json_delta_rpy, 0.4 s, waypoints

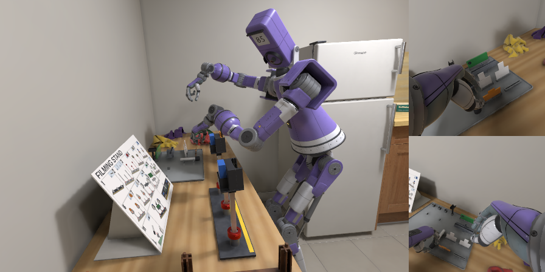R 528 -292 1161, 0 25 -97, 100 0 -1, 12, tips 15 34 124, 23 61 126, 6 60 125, -10 41 66. L 512 -148 924, 0 -26 -97, -99 13 -3, 18, tips 15 -31 125, 23 -63 125, 6 -63 126, -10 -40 66. Base. Camera 527 1127 1283, -3 -97 -25, -100 5 -6

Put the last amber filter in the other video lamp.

{"right": {"position": {"x": 0.1, "y": 0.1, "z": 0.0}, "rotation": {"roll": 0.1, "pitch": 0.0, "yaw": 0.0}, "thumb": {"thumb_x": 0.0, "thumb_y": 0.1, "thumb_z": 0.0}, "index": {"index_x": 0.0, "index_y": 0.3, "index_z": 0.0}, "middle": {"middle_x": 0.0, "middle_y": -0.1, "middle_z": 0.0}, "ring": {"ring_x": 0.0, "ring_y": 0.0, "ring_z": -0.6}}, "left": {"position": {"x": 25.8, "y": -45.0, "z": -25.6}, "rotation": {"roll": -0.1, "pitch": -0.8, "yaw": 5.9}, "thumb": {"thumb_x": 0.1, "thumb_y": 0.1, "thumb_z": 0.2}, "index": {"index_x": 0.2, "index_y": 0.0, "index_z": 0.4}, "middle": {"middle_x": 0.0, "middle_y": -0.1, "middle_z": 0.1}, "ring": {"ring_x": -0.3, "ring_y": 0.0, "ring_z": 0.2}}, "base": {"forward": 0.0, "left": 0.1, "turn_left": 0.0}}
